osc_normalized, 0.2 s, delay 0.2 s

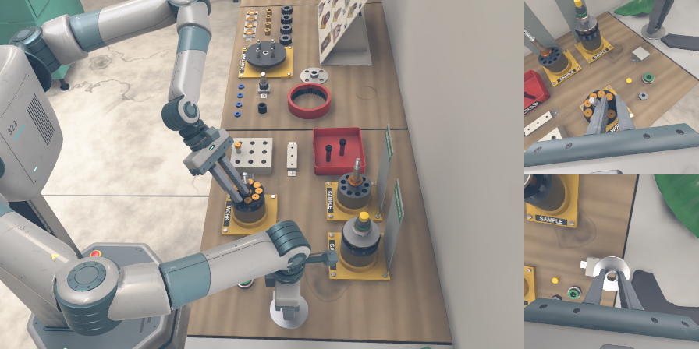R 754 -334 100, 0 0 -100, 0 -100 0, 29. L 623 -41 138, 49 -28 -82, -50 -86 0, 19. Base. Camera 783 -798 1094, -8 65 -76, 100 5 -6

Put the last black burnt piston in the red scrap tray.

[0.000, 0.000, 0.000, 0.000, 0.000, 0.000, 0.99, -0.003, 0.000, 0.244, 0.000, 0.000, 0.000, 1.00, 0.000, 0.000, 0.000]
